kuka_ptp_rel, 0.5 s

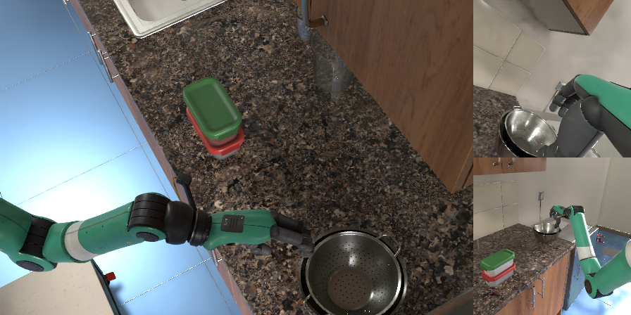R joints 38 23 110 3 -64 -1, 669 -421 227, 44 -29 -85, 68 -50 53, 71, tips 21 13 153, 30 104 155, 6 104 155. Camera 442 -855 1385, 18 48 -86, 88 -47 -8

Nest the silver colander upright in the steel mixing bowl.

PTP_REL {A1 0.09, A2 -0.79, A3 4.52, A4 0.00, A5 -3.74, A6 0.15}
GRIP(118.5)
SET_thumb({thumb_x -0.1, thumb_y -17.7, thumb_z -0.6})
SET_index({index_x 0.1, index_y 15.9, index_z -0.3})
SET_middle({middle_x -0.1, middle_y 17.9, middle_z 0.2})
